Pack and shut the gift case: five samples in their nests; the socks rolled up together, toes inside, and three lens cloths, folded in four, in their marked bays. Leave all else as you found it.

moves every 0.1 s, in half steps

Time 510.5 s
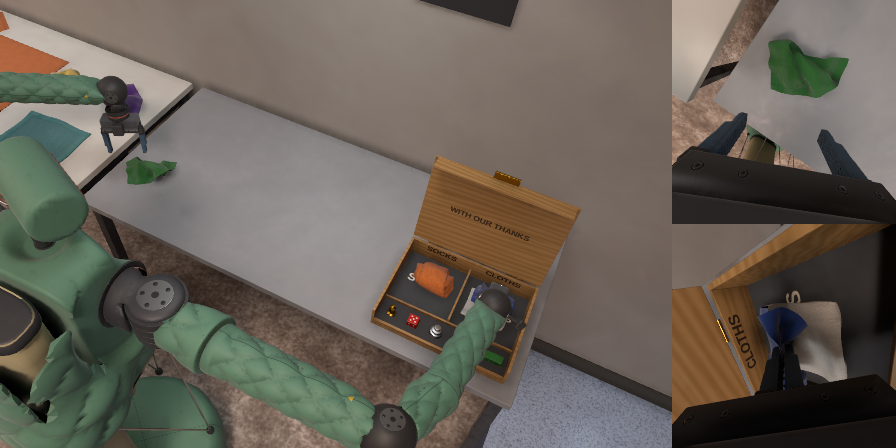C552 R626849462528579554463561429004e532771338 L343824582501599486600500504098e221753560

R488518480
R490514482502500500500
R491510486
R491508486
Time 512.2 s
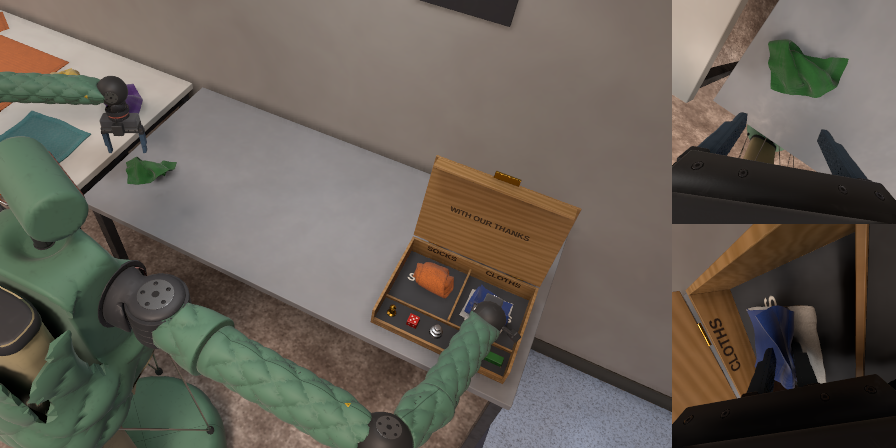C552 R623854456528579554464561430024e530771334 L343824582501599486600500504098e221753560

R494490493
R491488486e494508493 Le507498507
R487484476
R484480471
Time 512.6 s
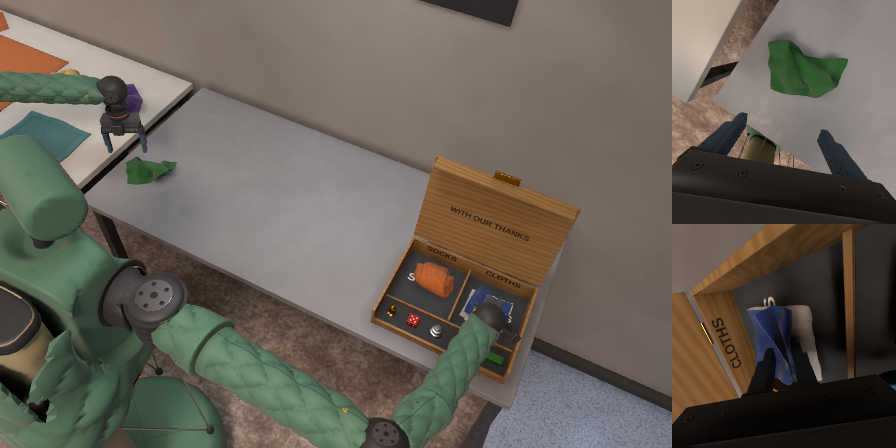C552 R623852454528579554463561430024e528772331 L343824582501599486600500504098e221753560

R479478466
R478468464
R478456464
R481450467
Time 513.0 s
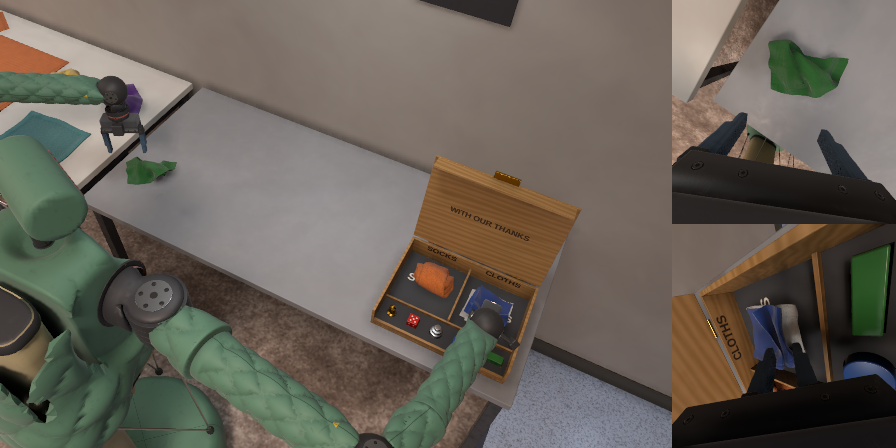C552 R618846446528579554463561430024e523772323 L343824582501599486600500504098e221753560

R488464480
R494484493
hold
hold
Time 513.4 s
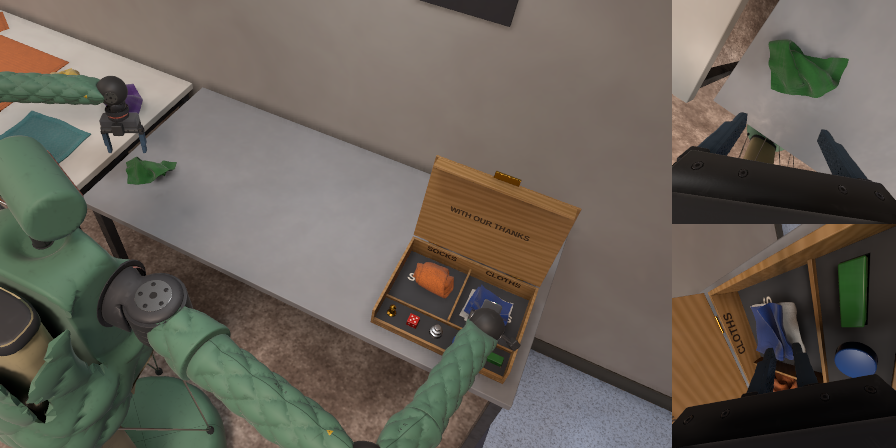C552 R617842444528579554464561430024e521771320 L343824582501599486600500504098e221753560

R498496498
hold
hold
R497494496
